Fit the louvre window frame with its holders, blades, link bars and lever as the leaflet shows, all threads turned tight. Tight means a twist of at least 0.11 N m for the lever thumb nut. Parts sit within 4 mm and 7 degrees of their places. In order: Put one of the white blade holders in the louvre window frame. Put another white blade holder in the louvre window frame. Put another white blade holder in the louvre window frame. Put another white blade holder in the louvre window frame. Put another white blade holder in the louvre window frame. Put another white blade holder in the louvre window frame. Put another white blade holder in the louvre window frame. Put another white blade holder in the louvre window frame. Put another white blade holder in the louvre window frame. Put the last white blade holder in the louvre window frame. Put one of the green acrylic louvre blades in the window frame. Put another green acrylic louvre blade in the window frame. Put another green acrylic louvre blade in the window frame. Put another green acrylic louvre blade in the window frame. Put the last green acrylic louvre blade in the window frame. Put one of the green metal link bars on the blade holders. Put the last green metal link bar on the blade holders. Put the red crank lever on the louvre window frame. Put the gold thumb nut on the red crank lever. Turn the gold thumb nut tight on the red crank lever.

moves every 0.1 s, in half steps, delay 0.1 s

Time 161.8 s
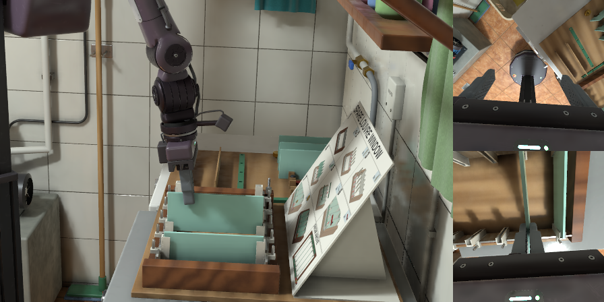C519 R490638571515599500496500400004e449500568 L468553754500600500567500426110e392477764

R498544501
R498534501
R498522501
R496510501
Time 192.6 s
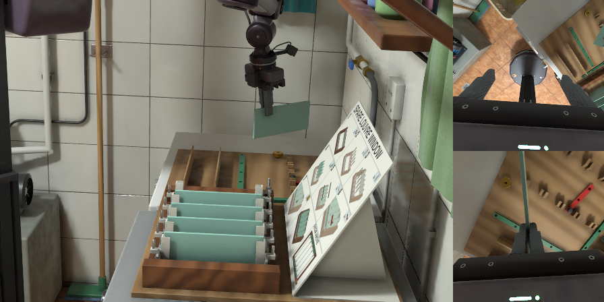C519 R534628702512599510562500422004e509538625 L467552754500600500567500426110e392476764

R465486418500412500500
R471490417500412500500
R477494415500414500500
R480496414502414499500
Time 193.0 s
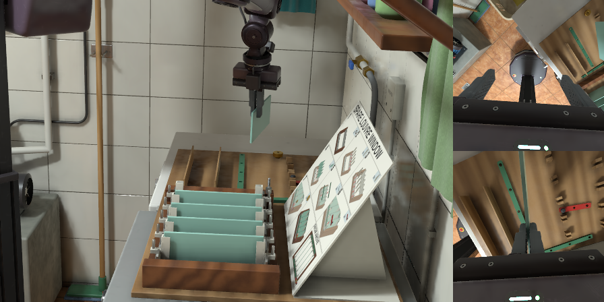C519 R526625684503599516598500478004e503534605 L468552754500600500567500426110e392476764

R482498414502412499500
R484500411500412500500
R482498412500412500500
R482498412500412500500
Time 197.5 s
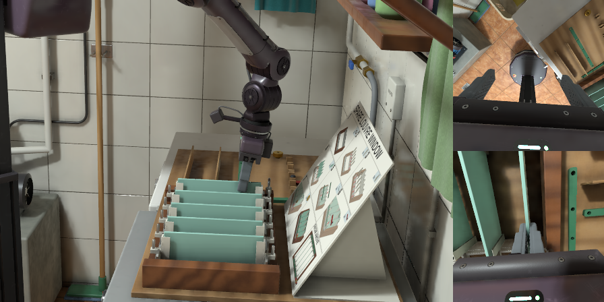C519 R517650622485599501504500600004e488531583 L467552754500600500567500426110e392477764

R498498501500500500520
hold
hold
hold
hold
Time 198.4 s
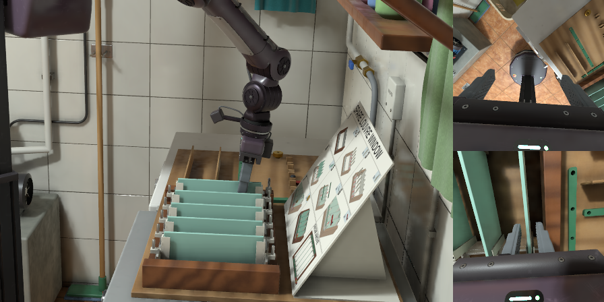C519 R517650622485599501504500600024e488531583 L468553754500600500567500426110e392477764

R498456501
R500434506500500500506
R506440536501498496500
R513462577499496490500
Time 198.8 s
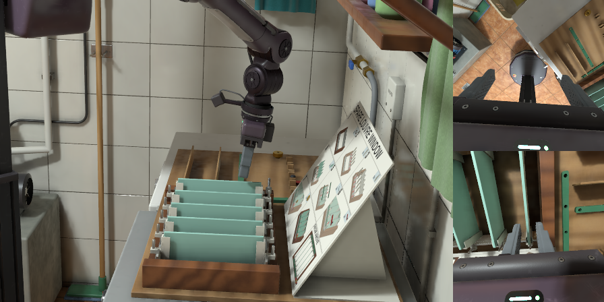C519 R518639624486599501504500600024e484529580 L468552754500600500567500426110e392477764

R519498599499496488500
R520532596498496486500e558524561
R517556568501496487500e549518557
R510566537501496489500e534520547
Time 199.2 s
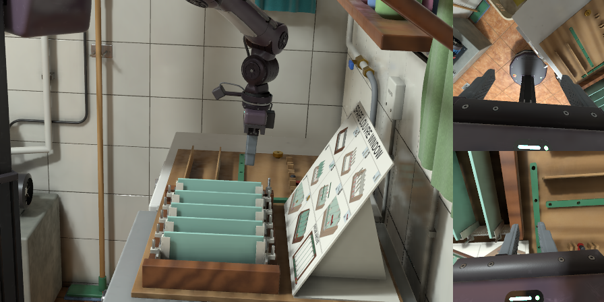C519 R522641644495600500501500600030e492532588 L468553755500600500567500426110e392477764

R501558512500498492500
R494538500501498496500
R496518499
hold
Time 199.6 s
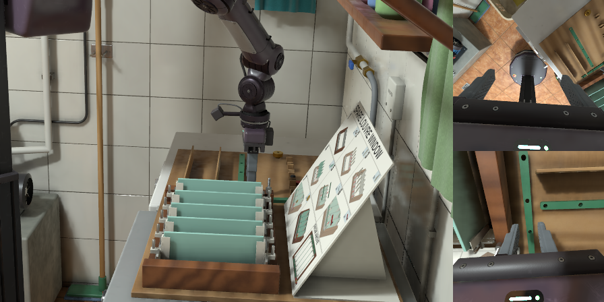C519 R523653646499600500499500600030e497535595 L468552754500600500567500426110e392477764

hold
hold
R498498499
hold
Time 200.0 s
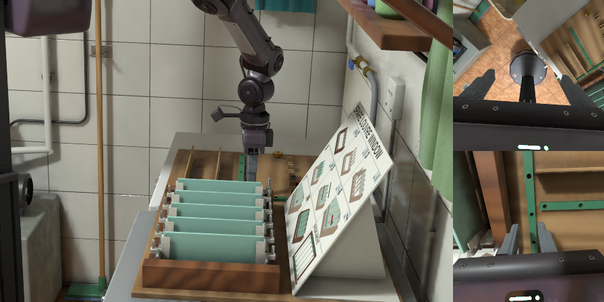C519 R523653647500600500499500600030e497536595 L468553754500600500567500426110e392477764

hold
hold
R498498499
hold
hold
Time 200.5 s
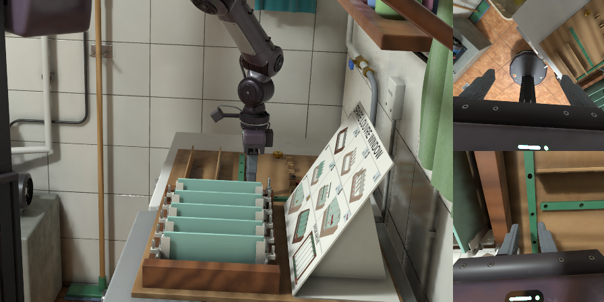C519 R523653646500600500499500600030e497536595 L467552754500600500567500426110e392477764

hold
R509498504
R523498508
R528496511
R525496510
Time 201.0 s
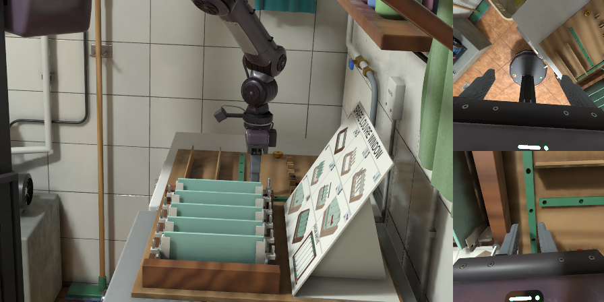C519 R526653647500600500499500600030e498536596 L467552754500600500567500426110e392477764

R514498506
hold
hold
hold
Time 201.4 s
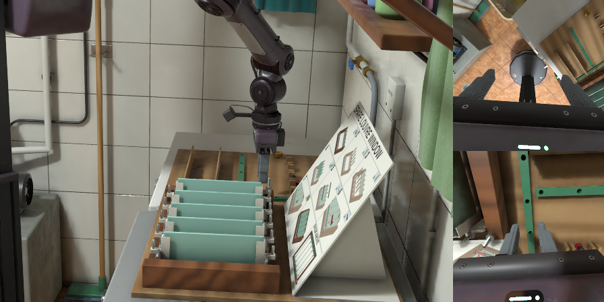C519 R530653649499600500499500600030e499537598 L468553754500600500567500426110e392477764

hold
R498498501
R499498502
R499498502
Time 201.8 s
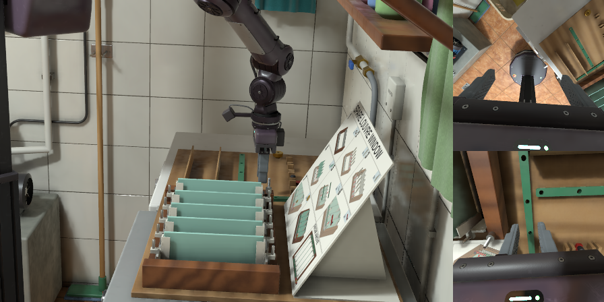C519 R530653649500600500499500600030e499537598 L468552754500600500567500426110e392477764

hold
hold
R498510501
R498524499
R498542499
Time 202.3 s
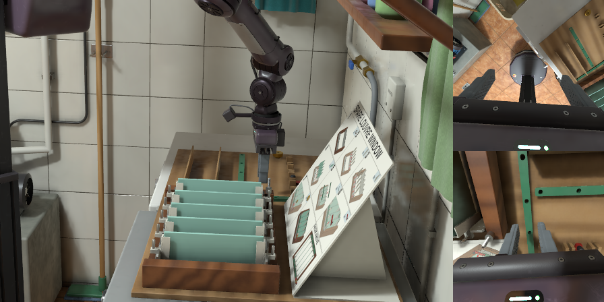C519 R530654649500600500499500600030e500537599 L467552754500600500567500426110e392477764

R498552499
R496542499
R498524501499502498500
R498508501
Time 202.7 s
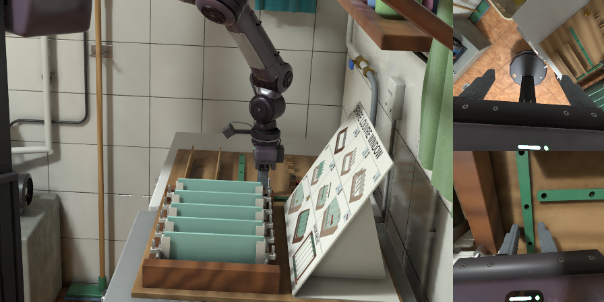C519 R530664649499600500499500600030e501542604 L468553754500600500567500426110e392477764

R496500499
hold
R498498499500500500470
R498498501
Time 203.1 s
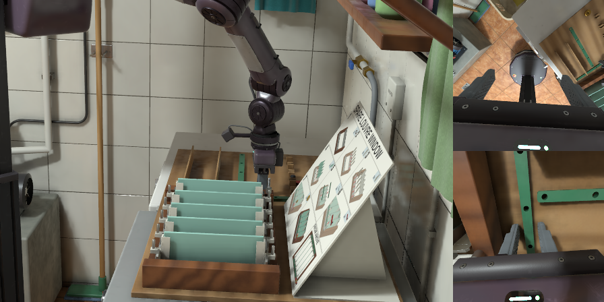C519 R530665649500600500500500600030e502542604 L467552754500600500567500426110e392477764

hold
hold
hold
hold
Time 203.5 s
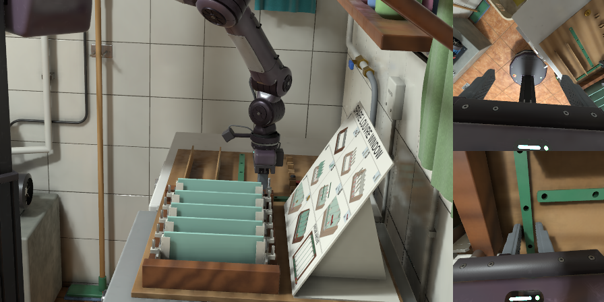C519 R530666649500600500500500600016e502542604 L468553754500600500567500426110e392477764

hold
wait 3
R498486501
R498468501
R496442499
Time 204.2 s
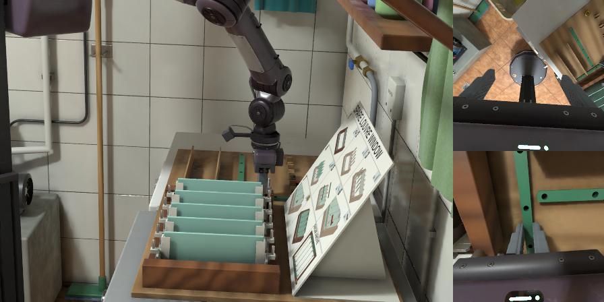C519 R530665649500600500500500600014e502542604 L468553754500600500567500426110e392477764

R493420496500496500500
R476404482500480500500
R456404460500462500500
R433432438500442500500
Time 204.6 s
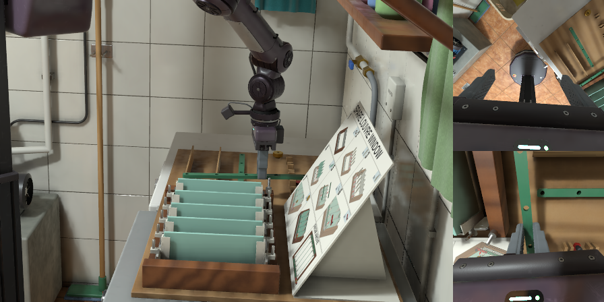C519 R528649647500600500493500600014e497535595 L468553754500600500567500426110e392477764

R413466418499426502500
R403488413499418502500
R403498413500418500500e415470434
R403500413500418500500e407470441
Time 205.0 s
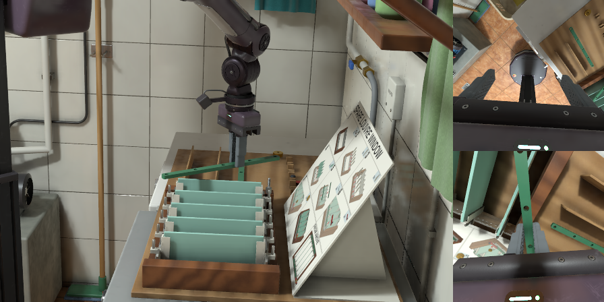C519 R511639631500600500444500583014e481527577 L467552754500600500567500426110e392477764

R404498416501420502500
R404498414501420502500
R406502414500424500500
R416514421500444500500e437456490
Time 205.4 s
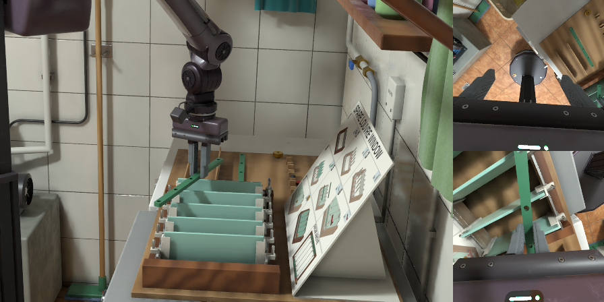C519 R490639612500600500406500534014e460517566 L467553754500600500567500426110e392476764

R430524434500464500500e460478497
R458530462500482500500e496496501
R484530486e531504506
R498518499
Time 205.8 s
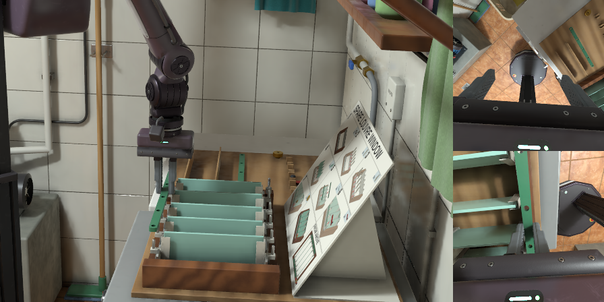C519 R476644598500600501400500505014e451511565 L467552754500600500567500426110e392477764

R498504501
hold
hold
hold
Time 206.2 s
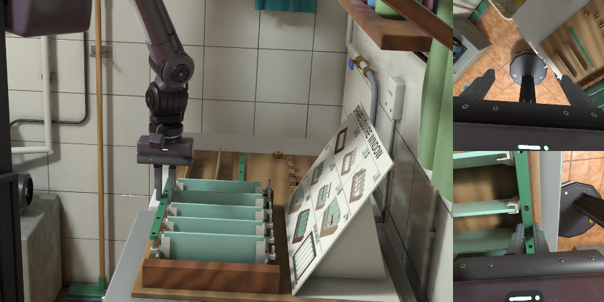C519 R476647598500600500400500504014e455511566 L468553754500600500567500426110e392477764

hold
R498500501
R498504501e514504505
R496508499e525500508
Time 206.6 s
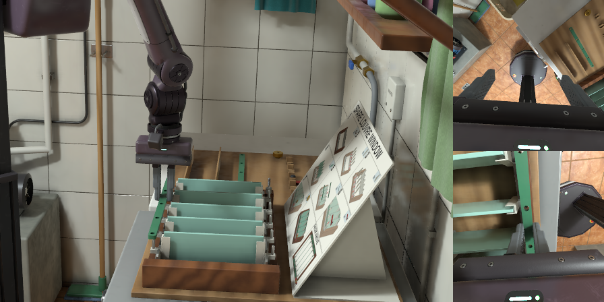C519 R475647598500600500400500504014e455511566 L467552754500600500567500426110e392477764

R496508499e527500509
R496508499e523506508
R496508501e521506507
R498508501e523506508
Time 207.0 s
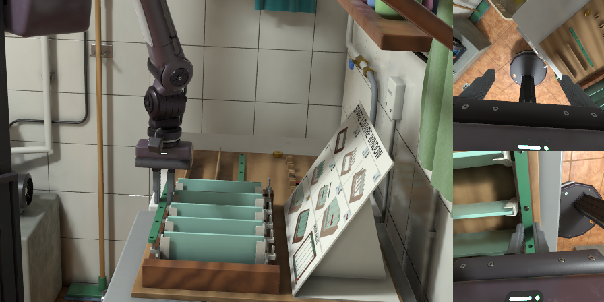C519 R475649598500600500400500504014e460511567 L468553754500600500567500426110e392477764

R498510501e525508510
R498510501e523506508
R496508499e519508507
R496504499e514506506
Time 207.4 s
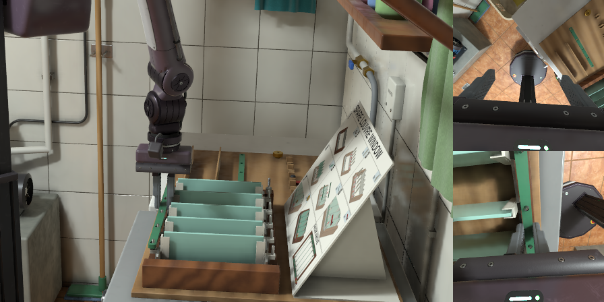C519 R475652598500600500400500504014e464512569 L468553754500600500567500426110e392477764

R496502499
hold
hold
hold
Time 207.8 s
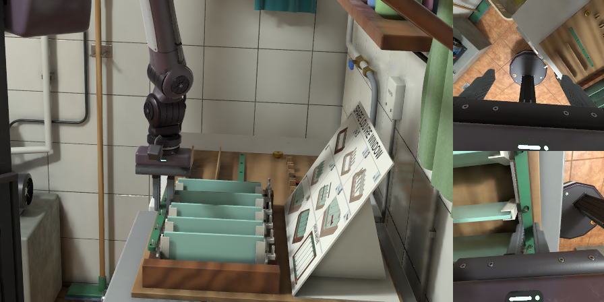C519 R475653598500600500400500504014e466513570 L467553754500600500567500426110e392477764

R498498501500498500516
hold
hold
hold
